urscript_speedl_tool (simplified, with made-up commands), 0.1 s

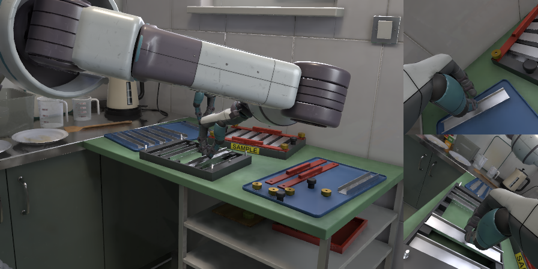R 32 430 1327, -15 98 11, -76 -18 62, 0, tips 21 49 153, 29 66 154, 6 67 154. L 14 418 1763, -5 100 -4, -81 -6 -59, 7, tips 21 -44 153, 30 -71 155, 6 -72 155. Base. Camera 477, 1 27 96, 100 -2 0

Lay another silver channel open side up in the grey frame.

right: speedl(in_tool([0.001, 0.009, 0.055, 0.53, 0.01, 0.01]), a=5)
right: rq_move(255)
right: set_thumb([0.000, 0.000, 0.000])
right: set_index([0.000, 0.000, 0.000])
right: set_middle([0.000, 0.000, 0.000])
left: speedl(in_tool([0.000, 0.000, 0.000, 0.00, 0.00, 0.00]), a=5)
left: rq_move(240)
left: set_thumb([0.000, 0.000, 0.000])
left: set_index([0.000, 0.000, 0.000])
left: set_middle([0.000, 0.000, 0.000])
set_base([0.000, 0.000, 0.00])
